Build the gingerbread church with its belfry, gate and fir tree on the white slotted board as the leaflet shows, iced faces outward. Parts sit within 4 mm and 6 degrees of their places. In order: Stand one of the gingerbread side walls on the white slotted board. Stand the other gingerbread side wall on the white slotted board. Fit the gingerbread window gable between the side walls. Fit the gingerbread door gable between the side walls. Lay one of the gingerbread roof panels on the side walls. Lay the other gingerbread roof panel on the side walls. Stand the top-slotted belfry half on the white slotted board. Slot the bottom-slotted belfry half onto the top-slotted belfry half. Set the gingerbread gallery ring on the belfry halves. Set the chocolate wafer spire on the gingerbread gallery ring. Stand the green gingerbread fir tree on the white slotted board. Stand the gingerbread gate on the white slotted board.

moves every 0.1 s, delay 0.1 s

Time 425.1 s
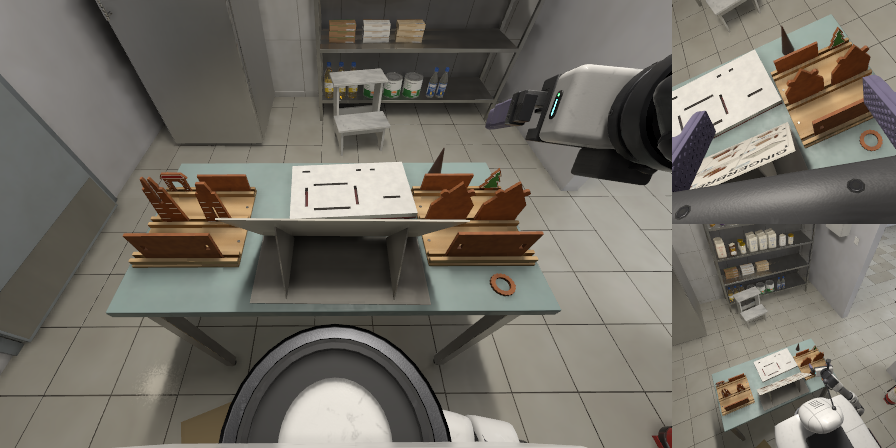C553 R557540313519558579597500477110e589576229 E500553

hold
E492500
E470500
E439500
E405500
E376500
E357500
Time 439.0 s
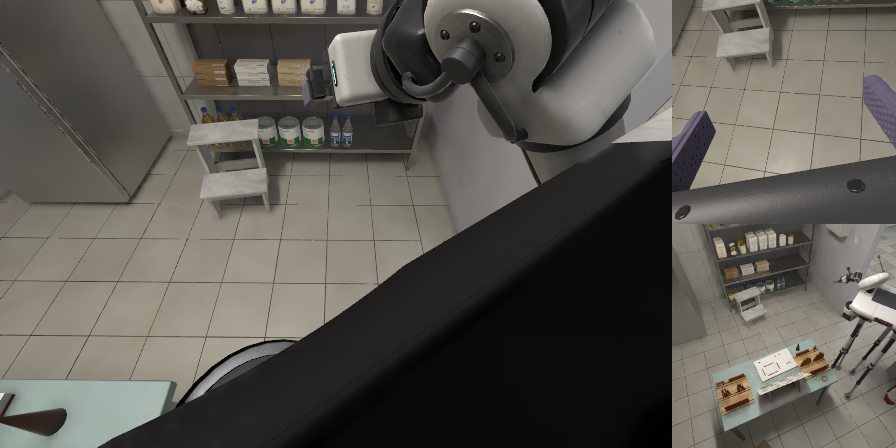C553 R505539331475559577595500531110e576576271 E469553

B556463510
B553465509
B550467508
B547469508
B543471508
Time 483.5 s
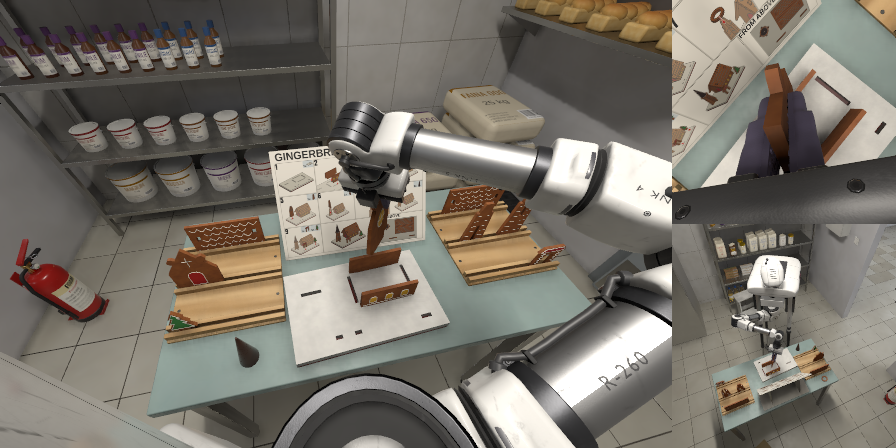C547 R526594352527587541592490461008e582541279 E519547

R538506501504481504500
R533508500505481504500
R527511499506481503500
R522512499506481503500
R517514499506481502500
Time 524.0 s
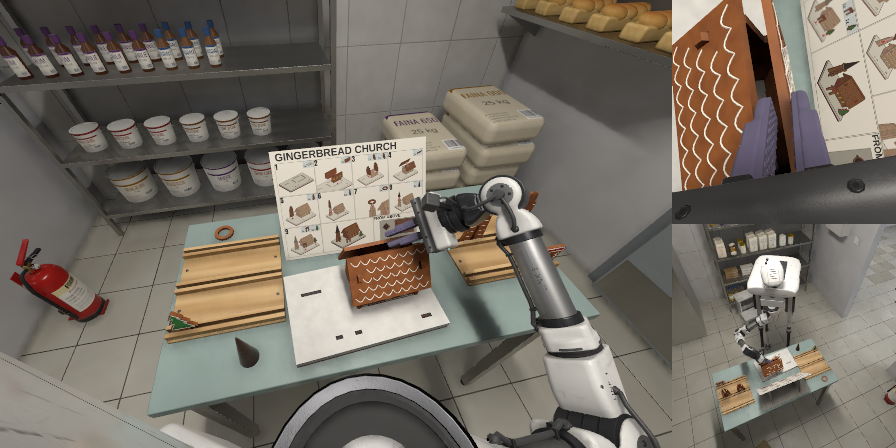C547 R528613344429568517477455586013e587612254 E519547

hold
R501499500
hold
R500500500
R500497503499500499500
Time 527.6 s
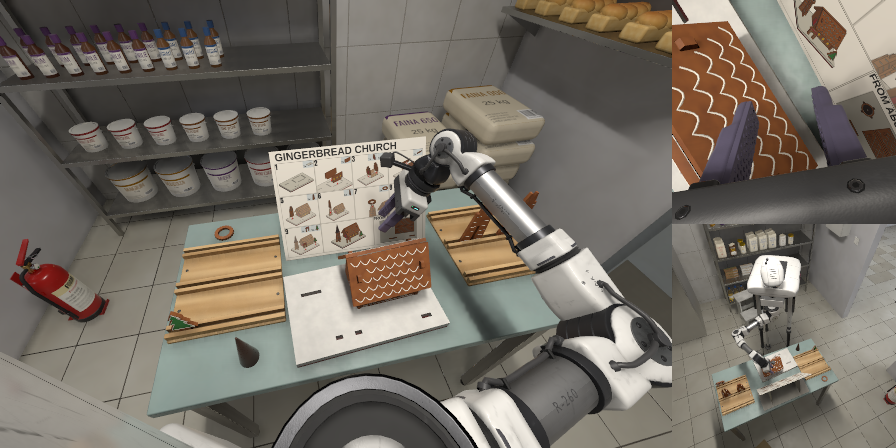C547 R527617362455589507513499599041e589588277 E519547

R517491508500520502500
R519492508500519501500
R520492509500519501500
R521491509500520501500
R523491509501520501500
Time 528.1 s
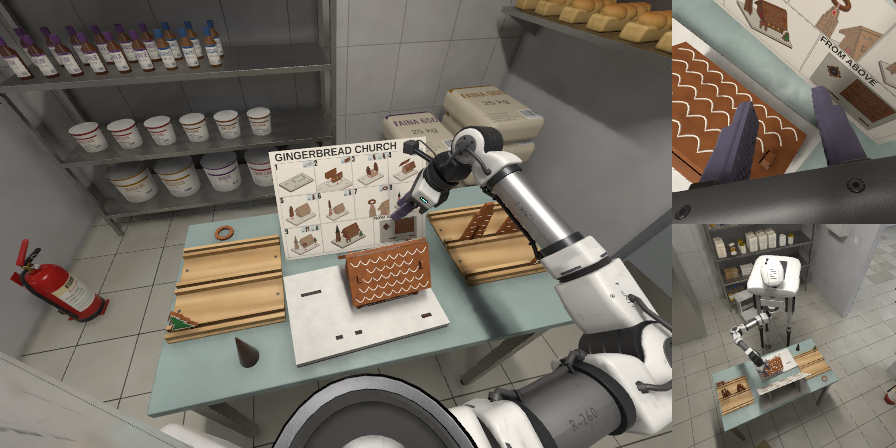C547 R537613366458588522547501588041e591586271 E519547

R524491508501520501500
R524492508501520501500
R525493508501520500500
R525493508501519500500
R526493507501519500500
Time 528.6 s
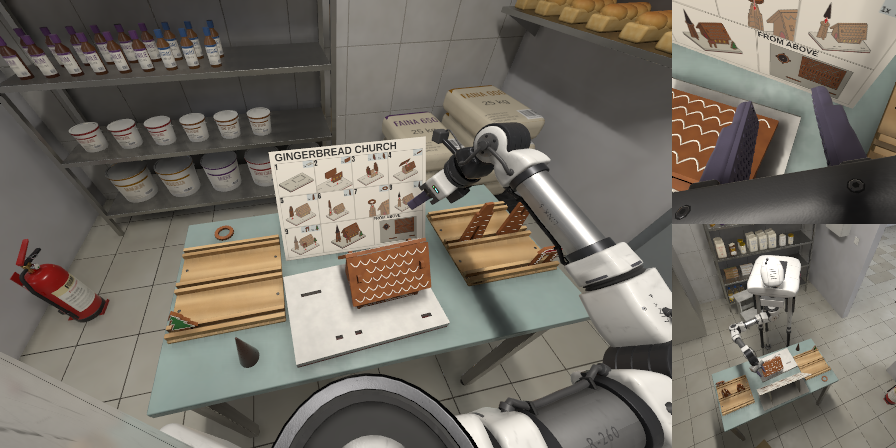C547 R549609371467587537575501566041e593582266 E519547

R527494507502520501500e502497492
R527494507502520501500e502497492
R527495507501520500500e501496496
R527495507501520499500e501494496
R527496507502519499500e501494496
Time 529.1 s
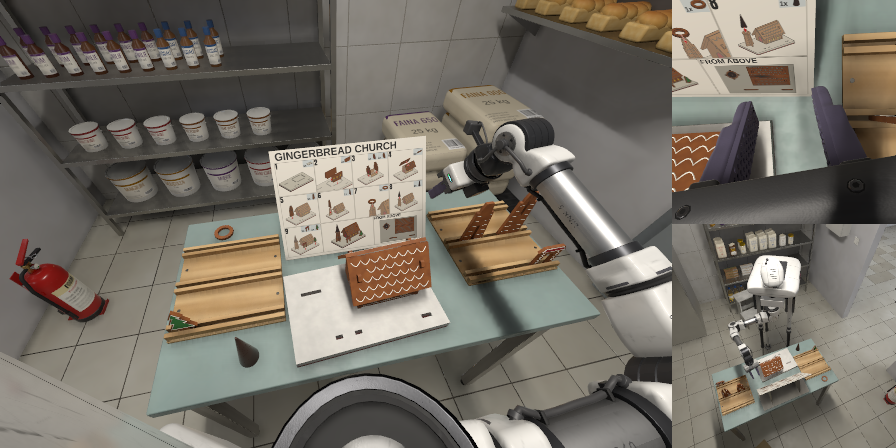C547 R563605375481586548594501535041e594580262 E519547

R528497506502519500500e501493496
R528497506502520500500
R528497505502520499500
R527498505501520499500
R527498505501520499500
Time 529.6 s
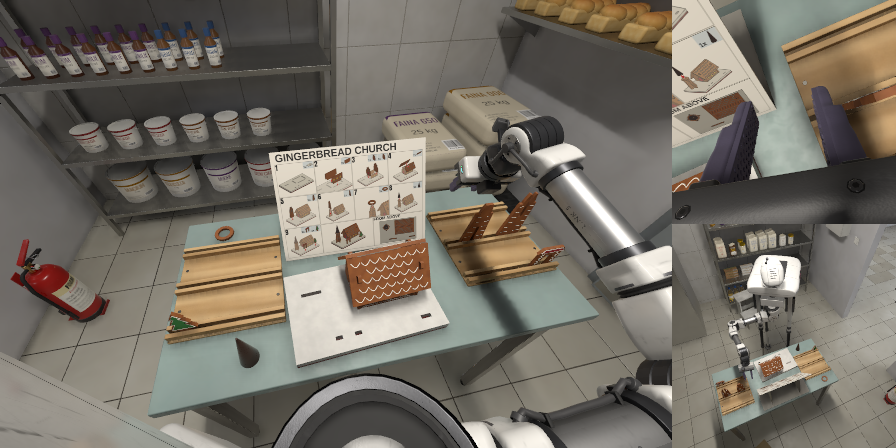C547 R579604378502584554600500497041e595576260 E519547

R526499505502519499500
R526500504502519499500
R525501503502520499500
R524501503502520499500
R524501503502520499500
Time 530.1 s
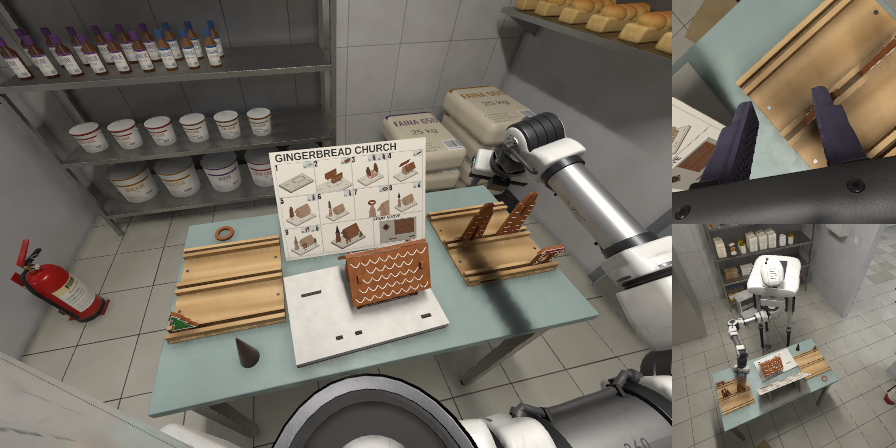C547 R592604381522582552592499462041e594573263 E519547

R524502503502519498500
R523503502502519498500
R521503502502520498500
R520503502501520498500
R520504501501520498500
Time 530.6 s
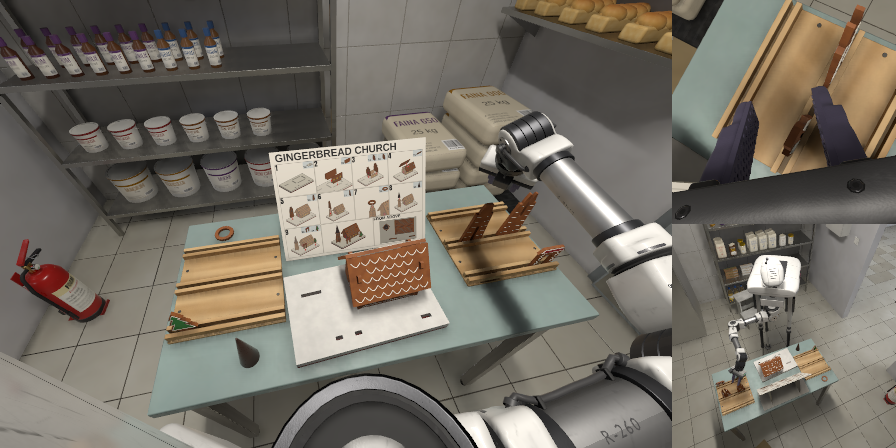C547 R603605382539580545576500435041e593572267 E519547

R519505500502520499500
R518505500502519499500
R516506500501519498500
R515506500501520498500
R515507500501520498500
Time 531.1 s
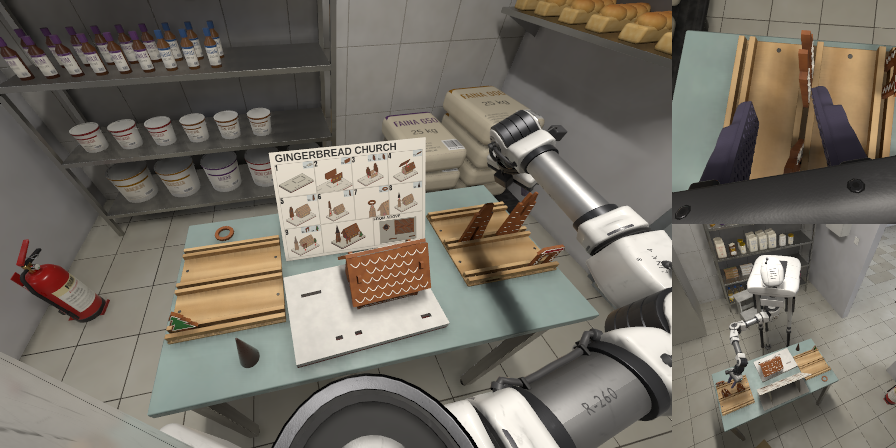C547 R613608382554578530548500412041e590571275 E519547

R516509500501519498500
R517513501501514498500
R516515502500508499500
R510511501
hold
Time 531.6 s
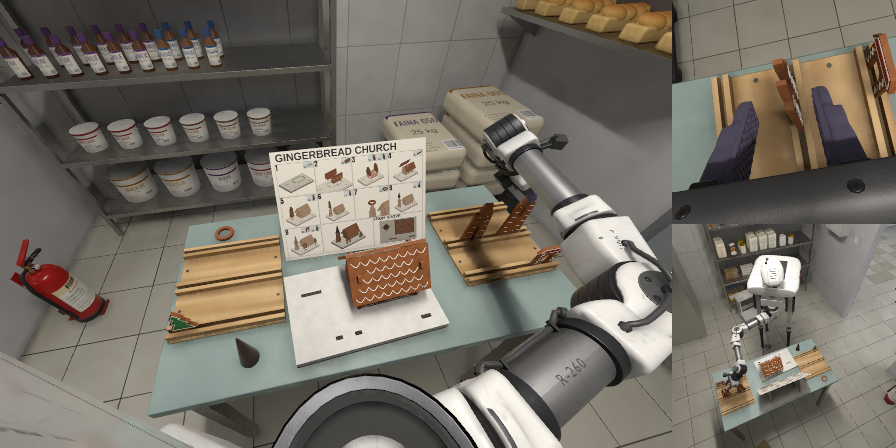C547 R622613383563577514522500402041e587573284 E519547

hold
hold
R506506501501500500500
R511512502
R514516502
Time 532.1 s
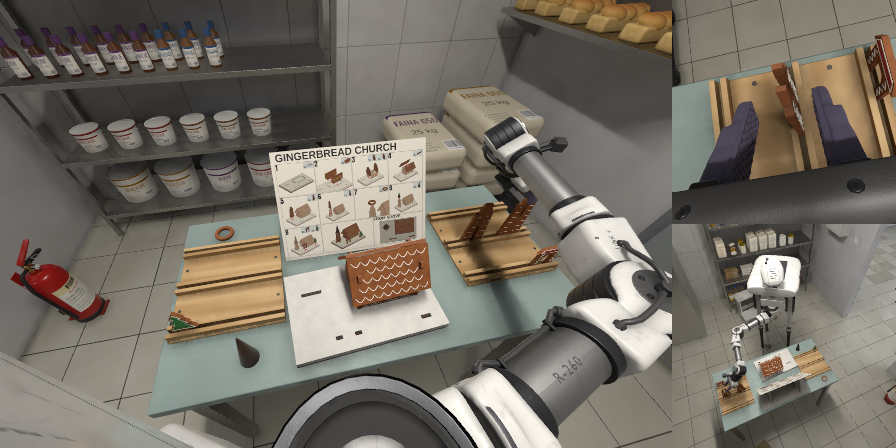C547 R623615383563576514522501402041e586574284 E519547

R512515503
R511514502
R510512502500501500500
R509511502
R508510502
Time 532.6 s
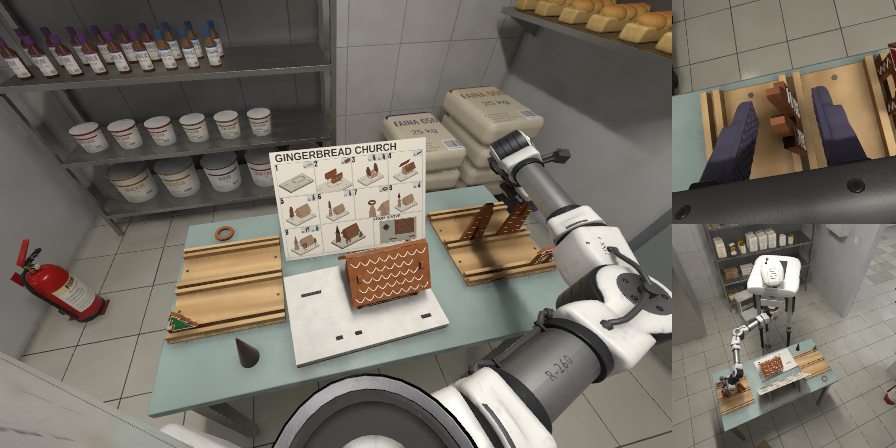C547 R629623384563576514521501402041e586578286 E519547

R505506501
hold
hold
R500500500500500500467
R500500500
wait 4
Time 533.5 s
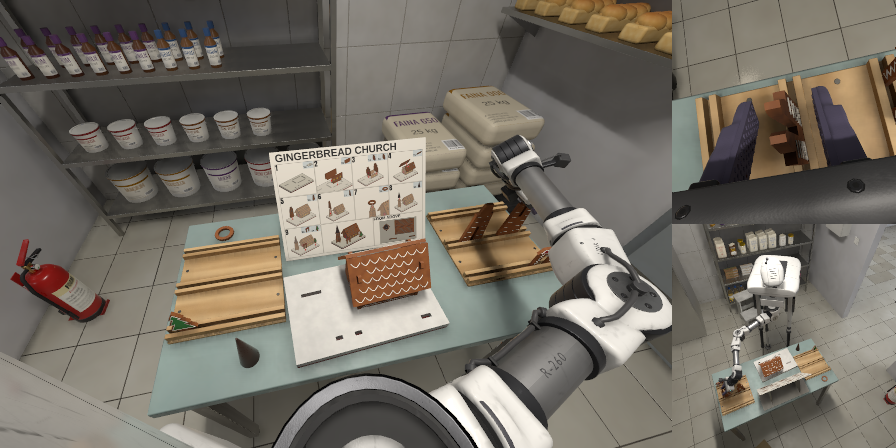C547 R631625385563577514521501402041e585579287 E519547

hold
hold
hold
hold
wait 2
R500488500
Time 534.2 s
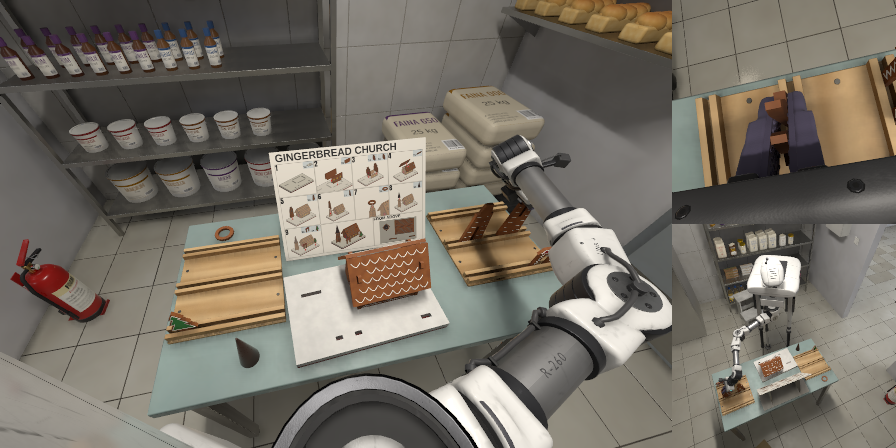C547 R631625385563577514521501402008e585579287 E519547

R499475499500499500500
R495468497500497500500
R490470493500493500500
R484470488499488500500
R478471484499484501500
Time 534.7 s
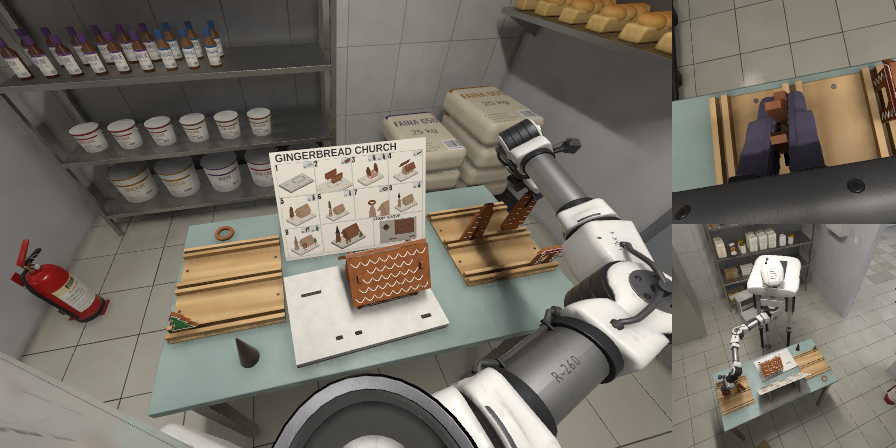C547 R629614384562576517526501403008e587574283 E519547

R474473483498481501500
R472476483498480501500
R470478482498480502500
R468478480499481502500
R465478479499481502500
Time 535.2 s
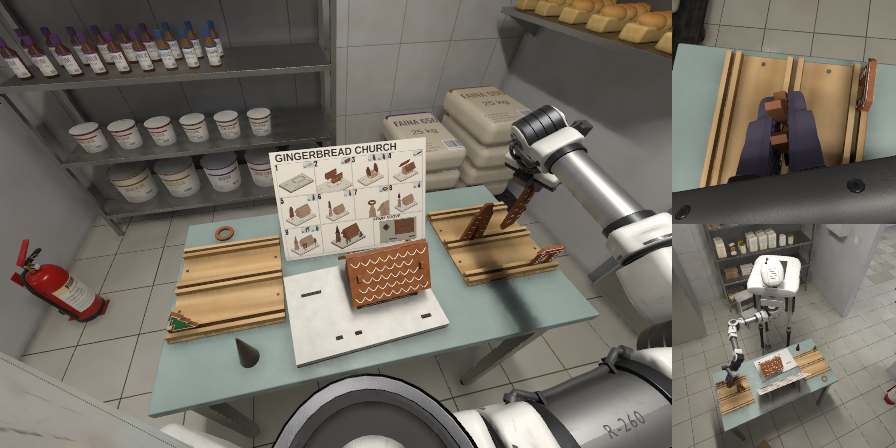C547 R616600375553578534555499417008e593568265 E519547

R463478478499480502500
R461479477498480502500
R459480477499480502500
R457481477499480502500
R457482477499480502500
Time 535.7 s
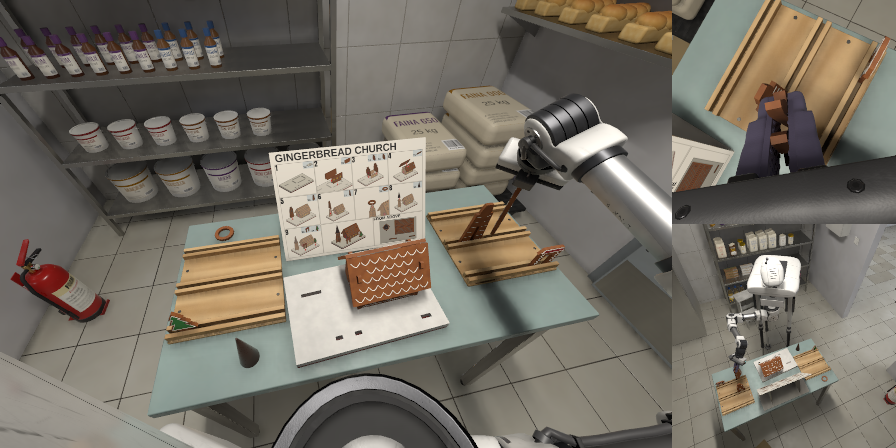C547 R594588362535580550583499444008e595565246 E519547

R456483477499480502500
R454484477499480502500e500505483
R453486477499480503500e500508487
R453488478499480503500
R453489479500480502500
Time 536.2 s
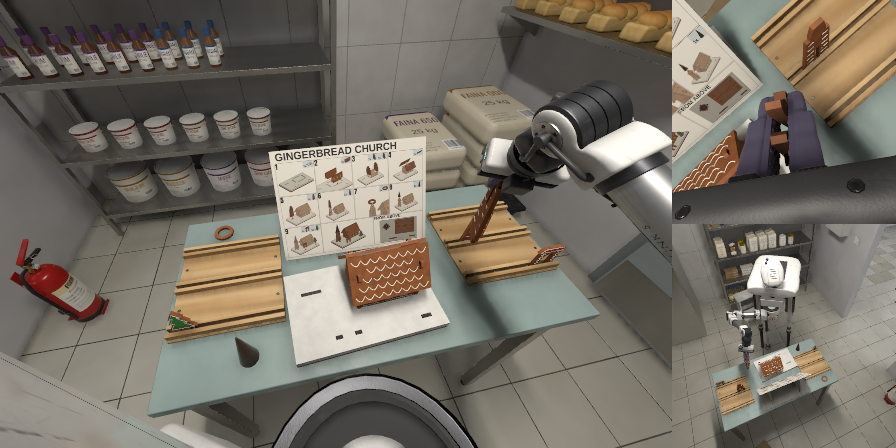C547 R571579349513581557597501476008e595566238 E519547

R453490479500480502500
R454492480500480502500
R454493482500480503500
R454495483500480503500
R455497484500480502500
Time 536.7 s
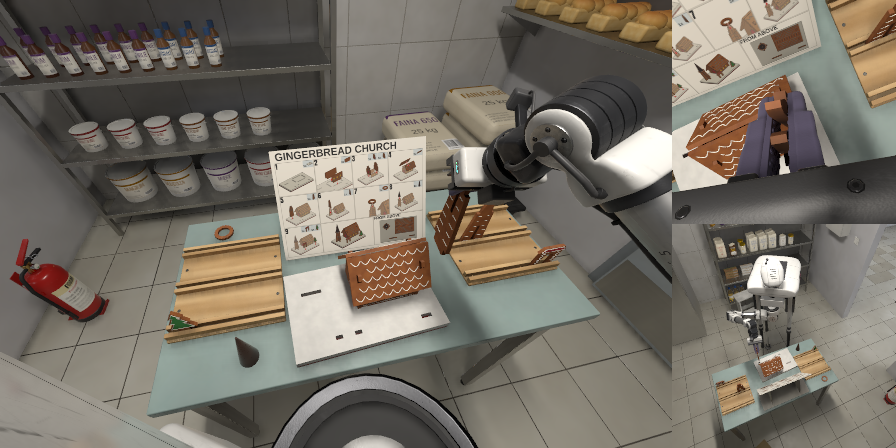C547 R550575339493581558600504507008e596569236 E519547

R456500486501480502500
R456501487501480502500
R458503488501480502500
R460504490501480502500
R461507491501480502500
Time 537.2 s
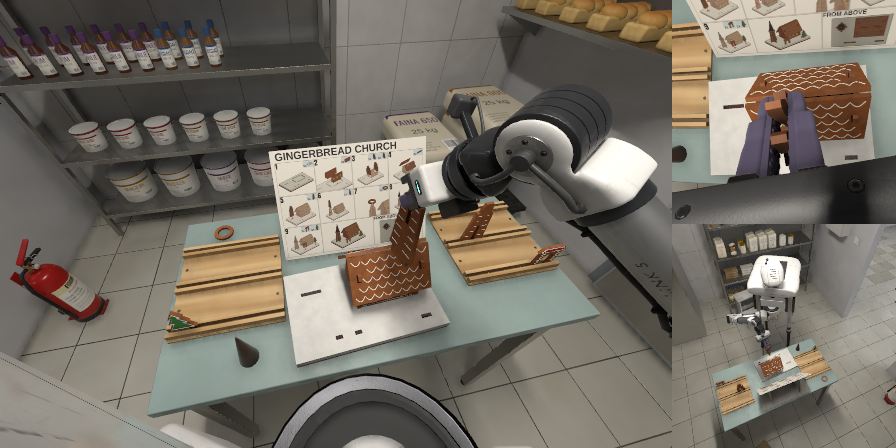C547 R527575331471580553591506542008e596573242 E519547

R462508492501480502500
R464510494501480502500
R467511495501480501500
R468513496501480501500
R470514497501481501500
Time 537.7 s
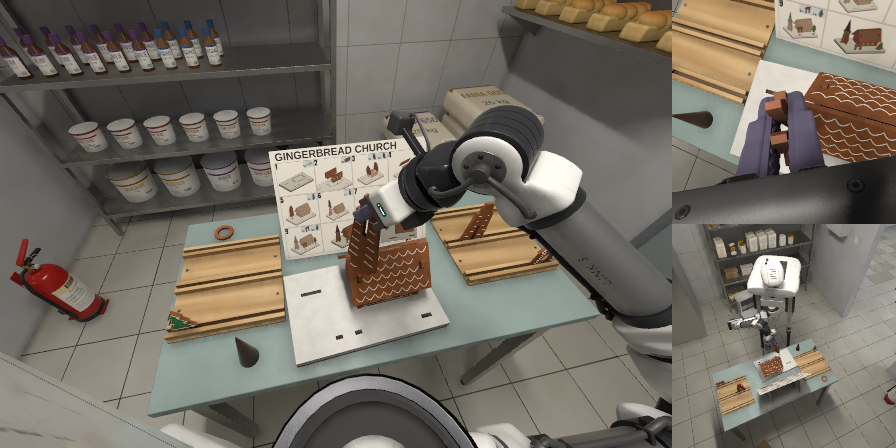C547 R506580327450578539567506574008e595582257 E519547

R472516499501481501500
R474517500502480501500
R476518501502480501500
R478519502502481500500
R480520503502481500500
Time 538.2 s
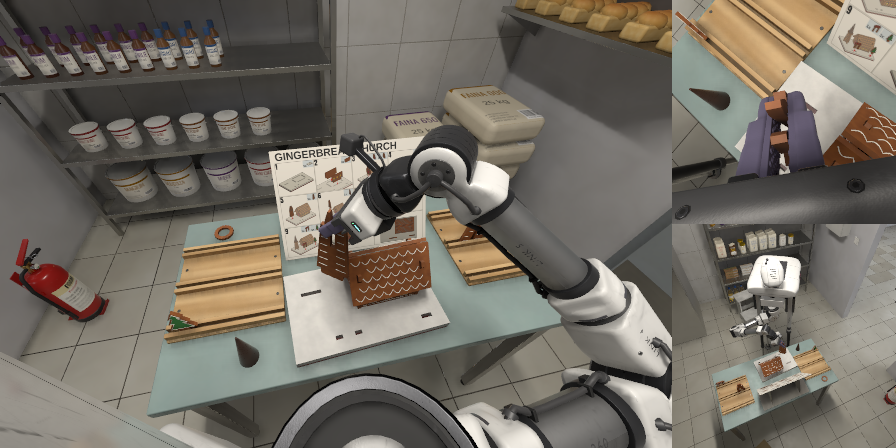C547 R492589327438576521537505593008e591591270 E519547

R481520503502481500500
R484521503501481500500
R486521503501480500500
R488522504502480500500
R489523504502481499500
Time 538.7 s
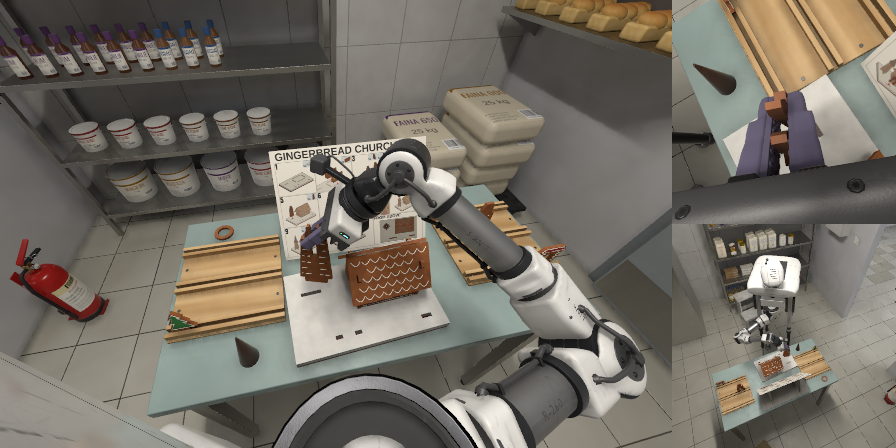C547 R484598328435576502506502600008e586598279 E519547

R491527504502482499500
R492530505501483499500
R495531504501488500500
R498529502501494500500e493519498
R500518500
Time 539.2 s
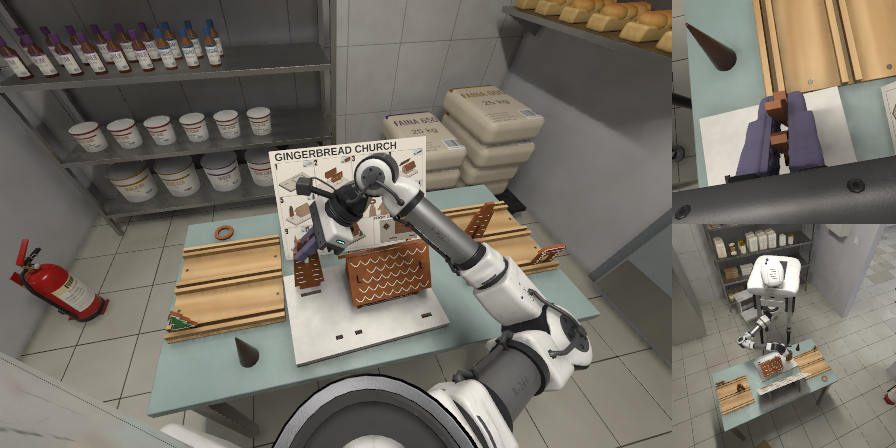C547 R479613331437576485476500597008e579605286 E519547

hold
hold
hold
R501502500
R501504500499500500500
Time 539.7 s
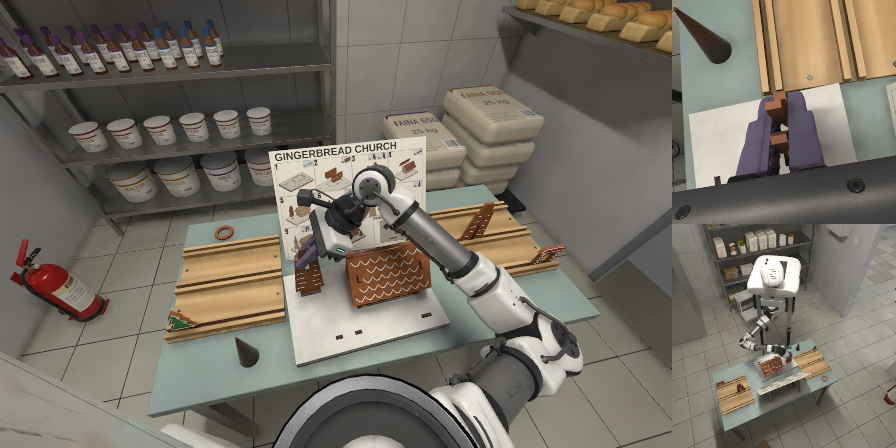C547 R479618331438576484474499597008e578609285 E519547

R501505500
R500505500
R500505501
R500505501
R501506500
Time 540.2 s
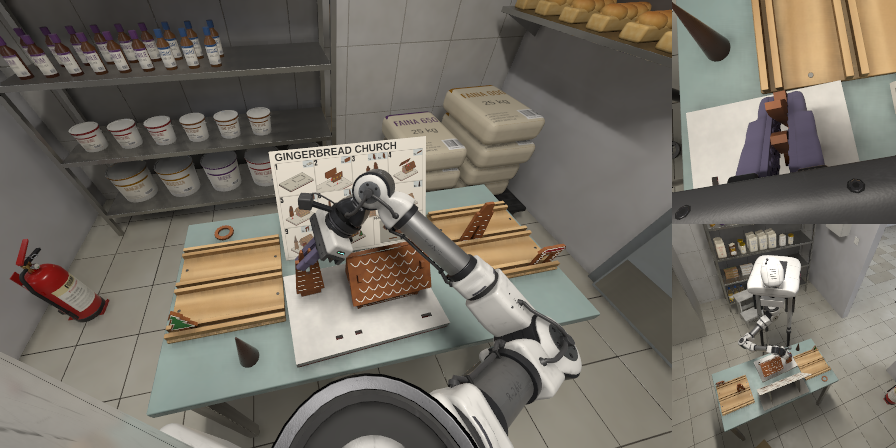C547 R479620331437576484474500597008e578610284 E519547

R501506500
R500505500
R500505500
R500506500
R500506500
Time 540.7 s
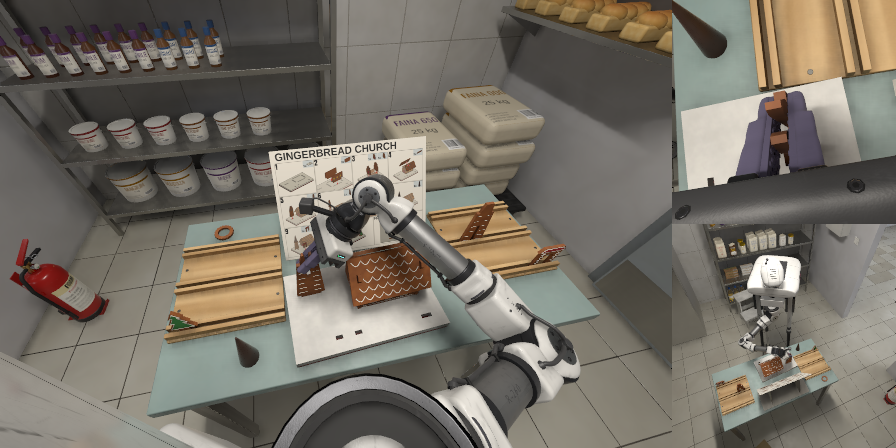C547 R480623331437576484474500597008e578612283 E519547

hold
hold
R500502500
hold
hold
R500503500500500500521
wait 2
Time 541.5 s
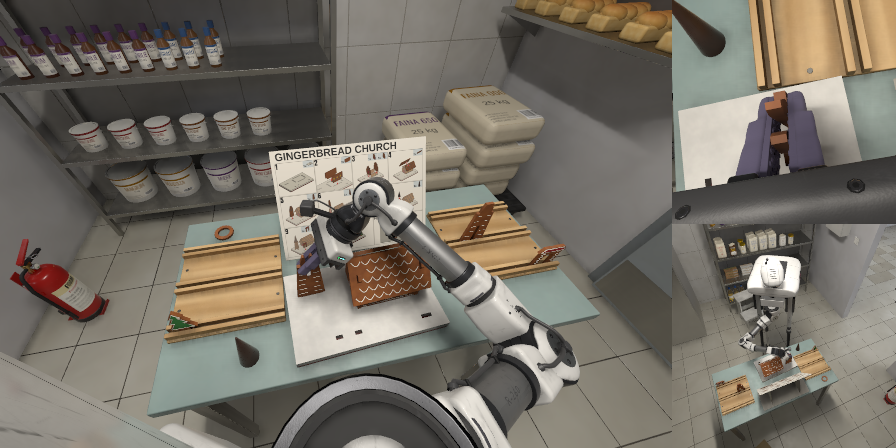C547 R480624331437576484474499597008e578613283 E519547

hold
hold
hold
hold
hold
hold
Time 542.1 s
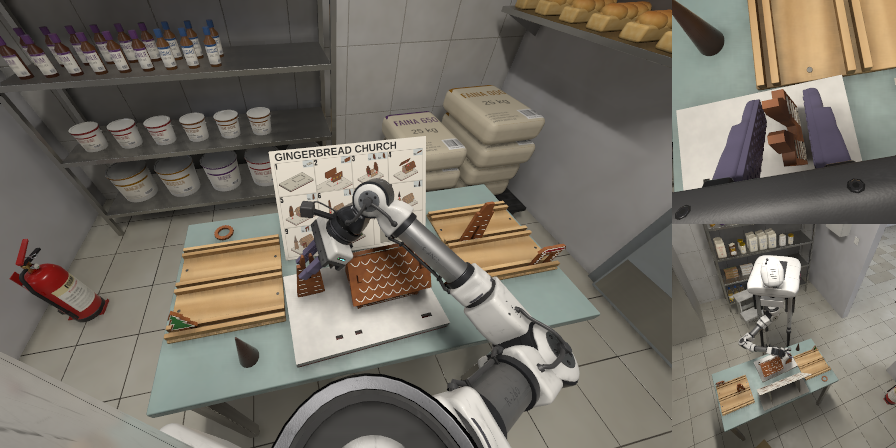C547 R480625331437576484474500597029e578613282 E519547

hold
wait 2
R509489502500500499511
R519477505
R530468509501500499500
R537465512501500498500
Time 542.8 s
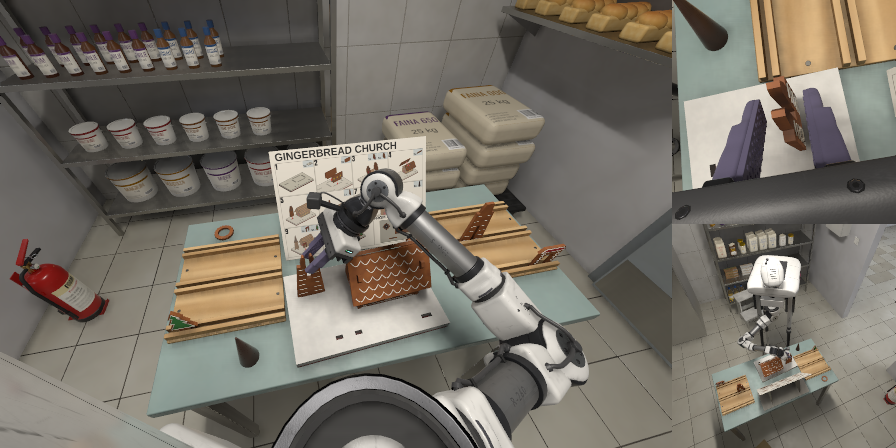C547 R487617333438577484474499597037e581608282 E519547

R545470517502501494500
R549477521503501491500
R552485524503501491500
R553491525503500491500e510471494
R554496525503501490500e511467491
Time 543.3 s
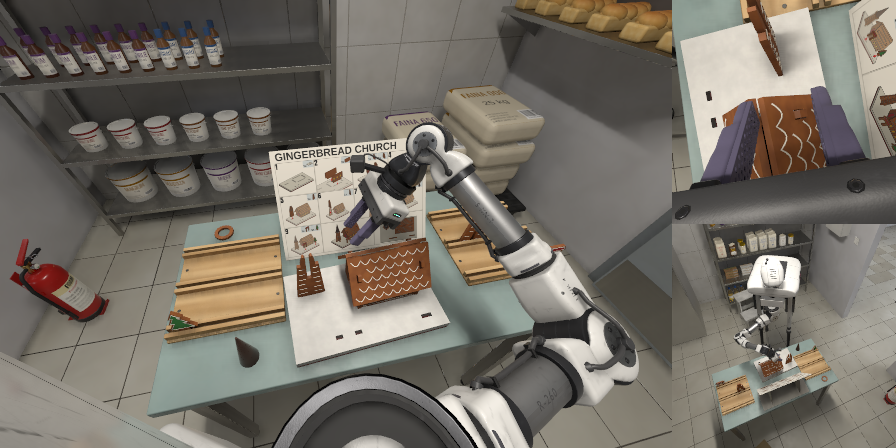C547 R512606344449585489475498597040e586593280 E519547

R555498525503501490500e510462491
R555499525503501491500e508464491
R555501525503501491500e504472496
R555503524503501491500e502474499
R555504524503501491500e500473501
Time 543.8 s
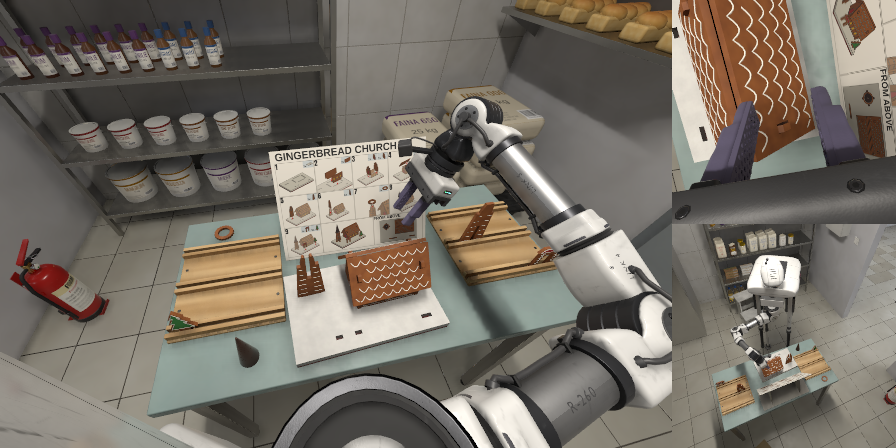C547 R538606356462592494477497597040e589579278 E519547

R556504523503501490500e499477502
R556505523502501490500
R556506522502501490500
R556507522502501489500
R557508521502501488500
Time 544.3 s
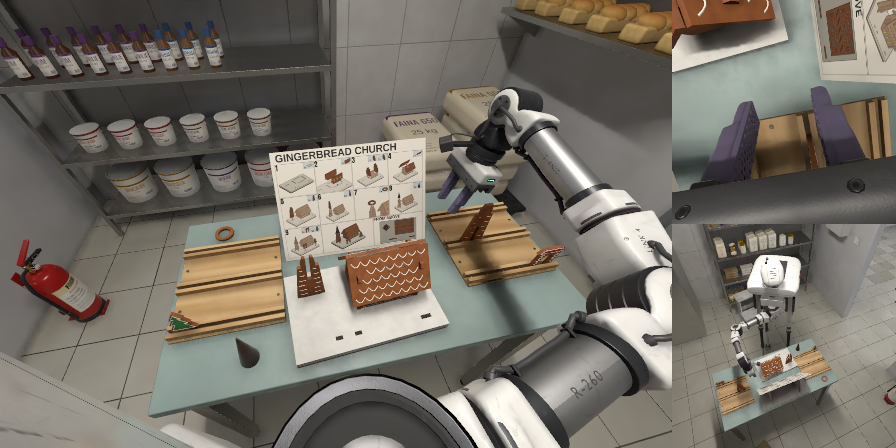C547 R567609368477597498478497597040e588570280 E519547

R556508520502501487500
R550510516502501486500
R540511513501501487500
R524513508501501491500
R509514504
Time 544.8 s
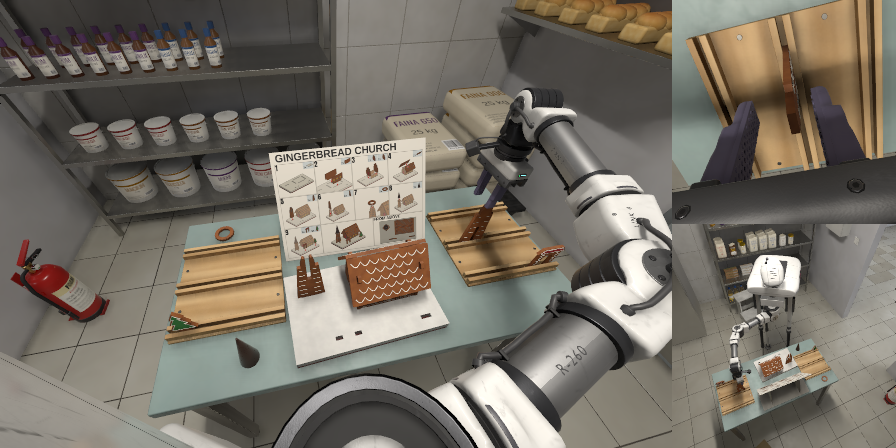C547 R593613376498600500479499598040e585566286 E519547

R502511500
hold
hold
R499500501
R499501501
R499508501
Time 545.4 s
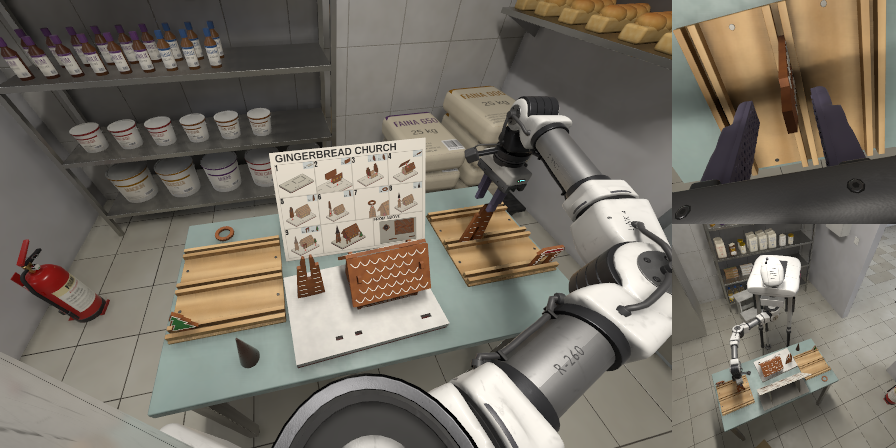C547 R594617377500600501479499598040e585568287 E519547

R499515500
R499518500500499500500
R499517500
R500516500
R500516500
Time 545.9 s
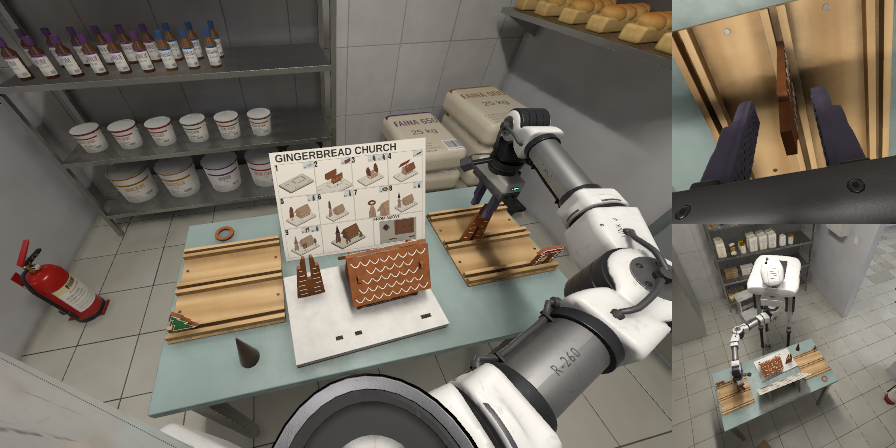C547 R593623377500600501478499598040e585571286 E519547

R500515500
R500514500
R500512500
R500510500
R500506500
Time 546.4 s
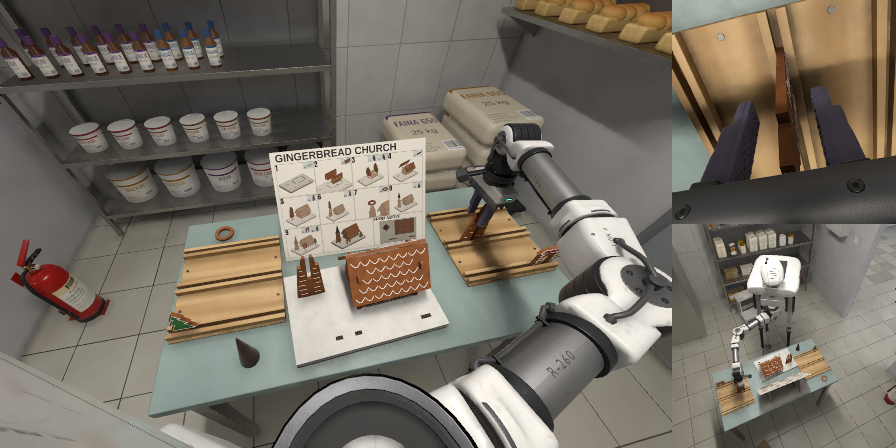C547 R593631377500600501478499598040e585575286 E519547

hold
hold
R500500500500500500468
hold
hold
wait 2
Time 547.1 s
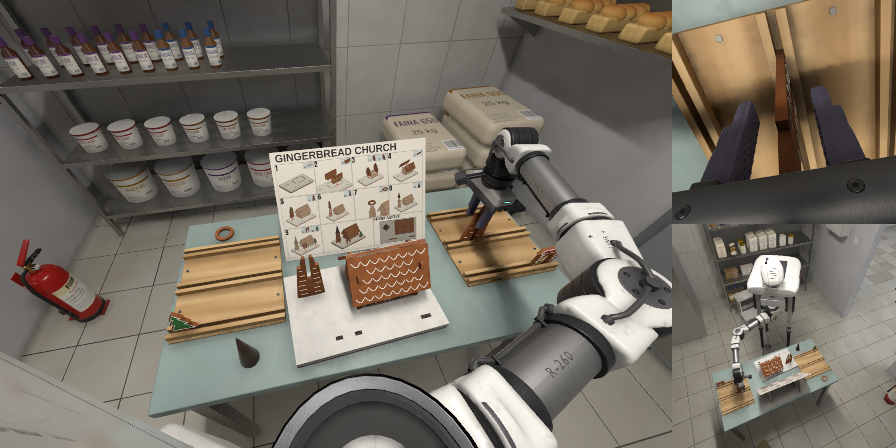C547 R593632377500600501478499598034e585575286 E519547

hold
hold
hold
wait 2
R500488500
R499476500500501500500
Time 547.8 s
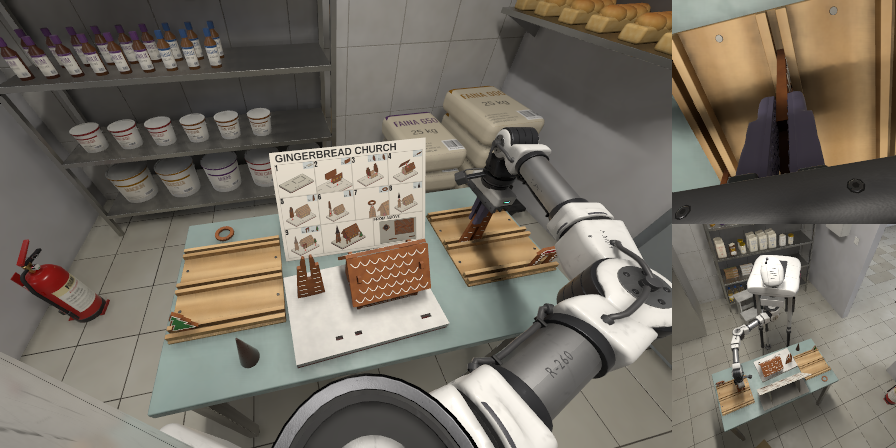C547 R593632377500600501478499598008e585575286 E519547

R494468498500504500500
R488467495500508500500
R480467491499513499500
R473466488499517499500
R466465486499519500500
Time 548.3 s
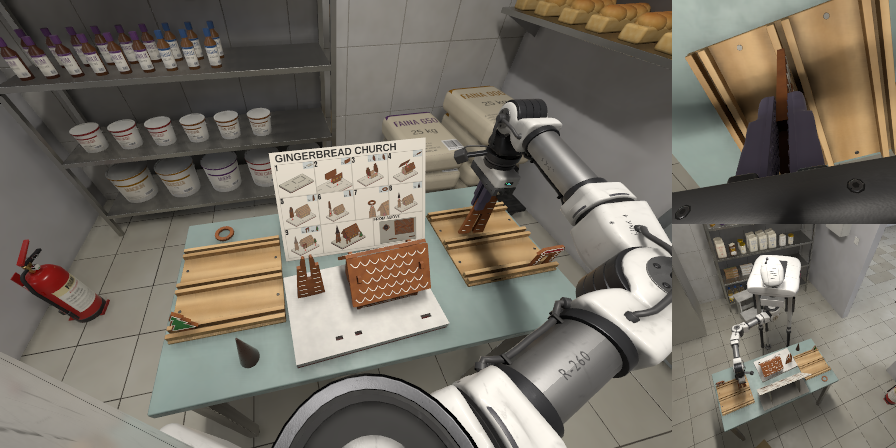C547 R587616374501600500493500600008e586567284 E519547

R462465484499519500500
R458466483499518499500
R457468483499517499500e497471490
R455471483500516500500e495469492
R454473482500515500500
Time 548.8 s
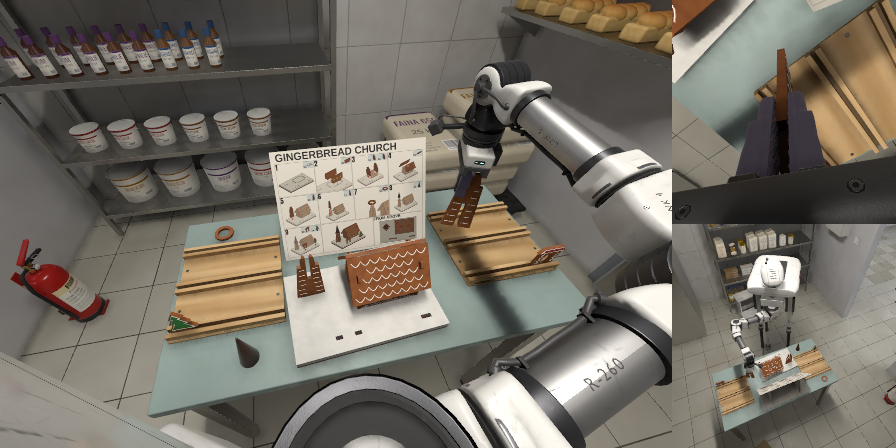C547 R566598366502600499525501597008e586555280 E519547

R453474482499515500500
R452476482499515500500
R450478483500515501500
R450480483500515500500e493488505
R450482483500515500500
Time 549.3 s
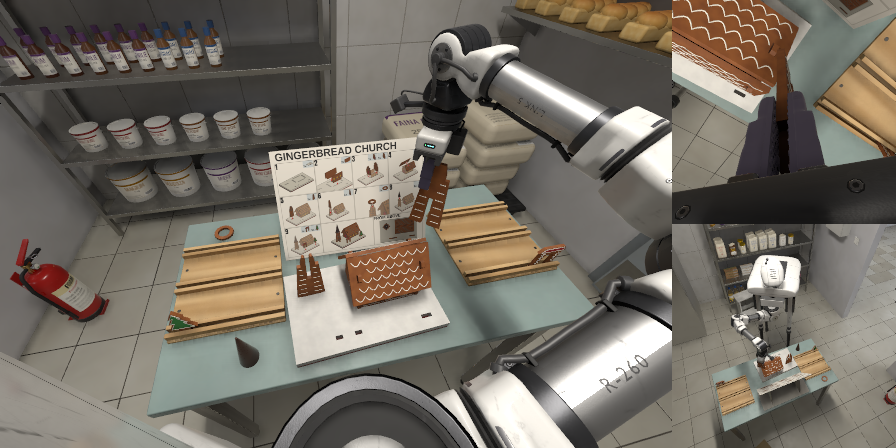C547 R539584355502600498552500585008e582542279 E519547

R449484483500515500500
R448487482500515501500
R447489482500516501500e486485511
R447492483501517500500e487496519
R447494484501517500500e486500523
